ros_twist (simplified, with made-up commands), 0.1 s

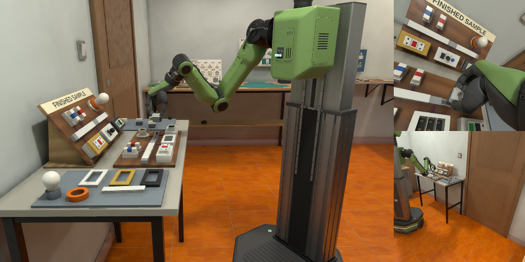R 476 -334 943, 4 1 -100, 64 -76 1, 26, tips 15 29 124, 24 70 125, 6 70 125, -10 43 56. Base. Camera 952 711 1200, -52 -81 -28, -84 54 -1

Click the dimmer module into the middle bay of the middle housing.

twist: {linear: {x: 0.001, y: -0.007, z: -0.090}, angular: {x: 0.00, y: 0.00, z: 0.00}}
gripper: {position: 0.011}
thumb: {thumb_x: 0.000, thumb_y: 0.000, thumb_z: 0.000}
index: {index_x: 0.000, index_y: 0.000, index_z: 0.000}
middle: {middle_x: 0.006, middle_y: -0.004, middle_z: -0.014}
ring: {ring_x: 0.000, ring_y: 0.000, ring_z: 0.000}
cmd_vel: {linear: {x: 0.000, y: 0.000}, angular: {z: 0.00}}
